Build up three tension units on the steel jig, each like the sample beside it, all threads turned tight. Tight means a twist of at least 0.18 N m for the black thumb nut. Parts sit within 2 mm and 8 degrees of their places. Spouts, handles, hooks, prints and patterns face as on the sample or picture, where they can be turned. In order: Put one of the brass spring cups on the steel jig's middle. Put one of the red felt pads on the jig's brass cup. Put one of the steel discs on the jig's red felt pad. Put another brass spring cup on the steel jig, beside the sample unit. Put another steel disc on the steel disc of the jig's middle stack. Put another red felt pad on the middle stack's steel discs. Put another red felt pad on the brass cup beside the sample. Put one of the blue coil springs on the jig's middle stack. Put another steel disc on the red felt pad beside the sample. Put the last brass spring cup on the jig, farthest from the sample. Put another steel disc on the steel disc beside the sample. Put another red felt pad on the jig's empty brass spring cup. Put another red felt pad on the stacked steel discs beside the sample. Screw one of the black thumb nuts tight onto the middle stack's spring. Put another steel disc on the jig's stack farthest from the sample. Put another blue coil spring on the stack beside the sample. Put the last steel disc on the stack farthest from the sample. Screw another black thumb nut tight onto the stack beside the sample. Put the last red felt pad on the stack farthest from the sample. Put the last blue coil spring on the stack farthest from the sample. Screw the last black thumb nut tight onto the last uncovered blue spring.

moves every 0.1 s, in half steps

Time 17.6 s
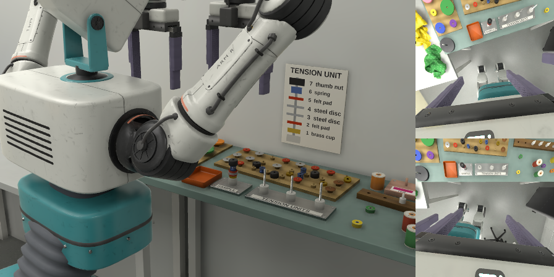C519 R515559506500600500574500433128e531511435 L468564537500600500574500433128e401510570

hold
B504500499
B513500496
B526500493
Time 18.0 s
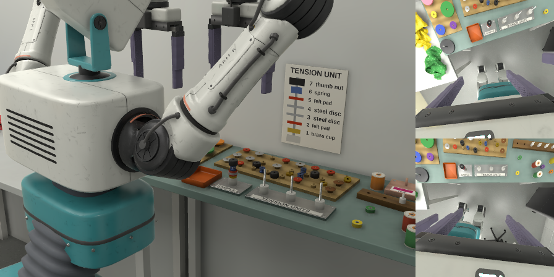C519 R517559508500600500573500432128e532511436 L470564539500600501573500432128e403510572

B538500490
B549499487
B556499484
B561499483
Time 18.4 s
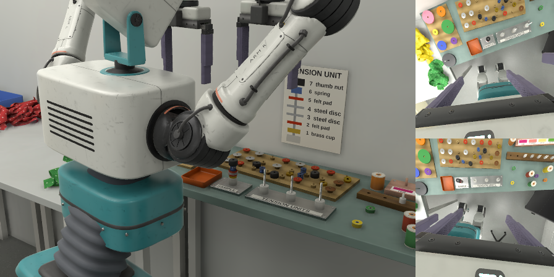C519 R535559520500600500570500429128e544511447 L489564554500600500570500429128e421510587

B562499483
B561499483
B557499484
B551499486
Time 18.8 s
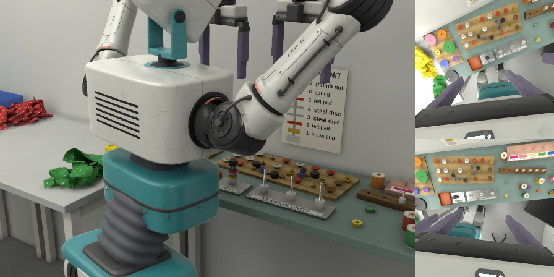C519 R556560534500600500567500425128e562511460 L511565570500600500567500426128e445510607

B542500488
B530500491
B517500495
hold
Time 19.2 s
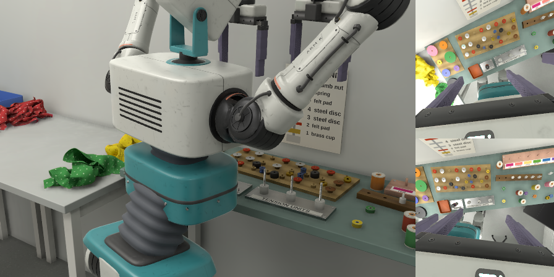C519 R565560540500600500565500424128e571511467 L522565577500600500565500424128e459510617

hold
hold
hold
hold
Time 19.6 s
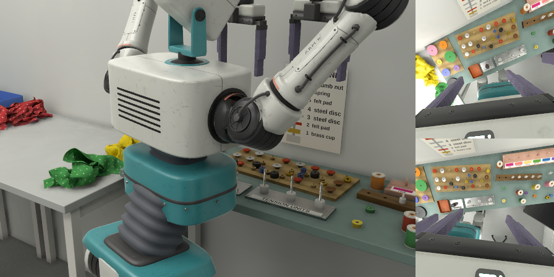C519 R564559539500600500565500424128e571511467 L521565576500600500565500424128e459510616

hold
hold
R500512508500500500460 L501512506500502500460
R500528518500498500460 L502526517500504500460
R498550534500496500460 L502546533500508500460
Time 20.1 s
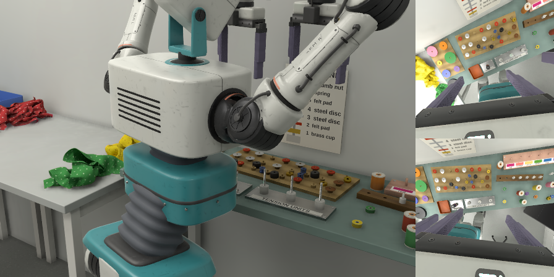C519 R564562541500600500565500424128e572511468 L521567578500600500564500423116e459512618

R495568548500494500500e512506538 L503562546500512500460
R495580556500494500460e511506548 L503572556500516500460e490538543
R496582561500494500460e513510557 L504576563500516500461e488540542
R495584563502494500460e514514561 L505578563500516500500e490544541
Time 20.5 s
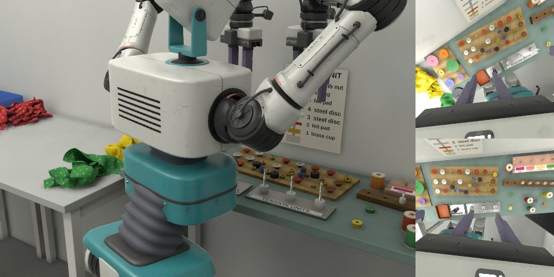C519 R563579553500600499569499427053e575513479 L522582590500600500555500417036e457520627

R495584563502494500473e514516563 L506580561500516500500e491546539
R496584561502492500500e511520566 L504580561500516500500e489546536
R496584561502492500500 L504580559500516500500e490546533
R497588557502494499500 L505582557500516498500e491546529
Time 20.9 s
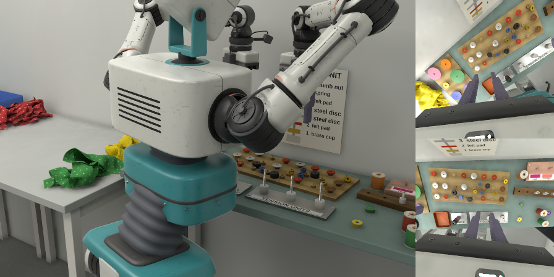C519 R562598566500600499572500431026e577517494 L523600603499600499544500410037e455530635

R497588555502494499500 L503582554502516499500
R496590550502494500500 L502584550502516499500
R497592547500494500500 L503586546500514500500
R498590541500494500500e501540558 L504586542500514500500e502540517
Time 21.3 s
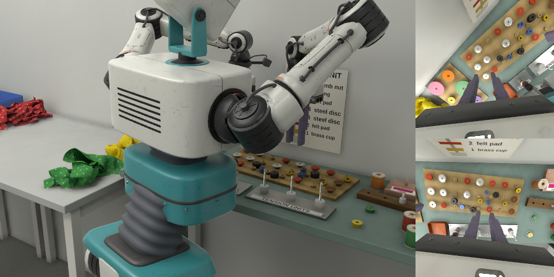C519 R561618578500600499576500434026e578526509 L523619614500600500533500406037e454541641

R498586534502494499500 L504580536500514498500e503534513
R498570526502496499500 L500564525500512498500
R498552518502496500500 L500548516502508500500
R500532510 L502530511502504500500
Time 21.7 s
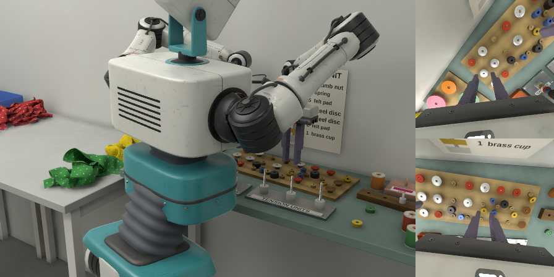C519 R561634584500600500578500437026e578534518 L524634620500600500524500403037e455548643

R501518504 L501516504
R500508502 L500506502
L500502500500502500500
hold
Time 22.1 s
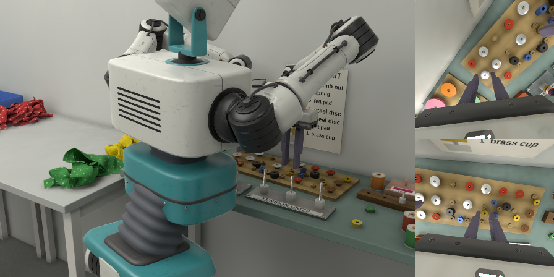C519 R561636584500600500578500438026e579536519 L524636621500600500523500403037e455549644

hold
R500508500
R500520500
R500528500
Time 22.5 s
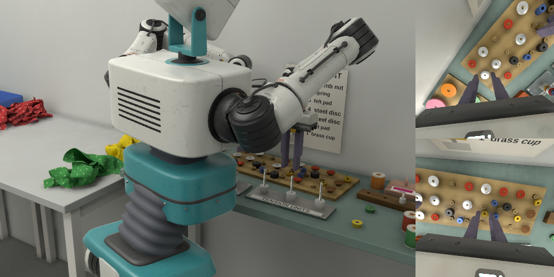C519 R561638584500600500578500438026e579537520 L524636621500600500523500403037e455549644

R500528500
R500520500
R500512500
hold
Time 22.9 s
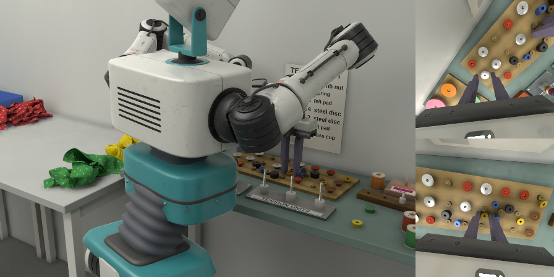C519 R561643584500600500578500438026e579539521 L524636621500600500523500403037e455549644

hold
R500500500500500500488
hold
hold
hold
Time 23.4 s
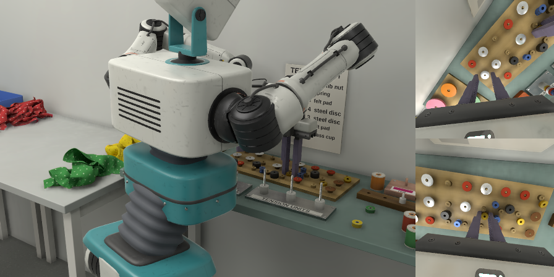C519 R561643584500600500578500438021e579539521 L524636621500600500523500403037e455549644

hold
hold
R500500500500500500493
R500500500500500500504
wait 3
R500498500
R500496500
R500486500
R501472496
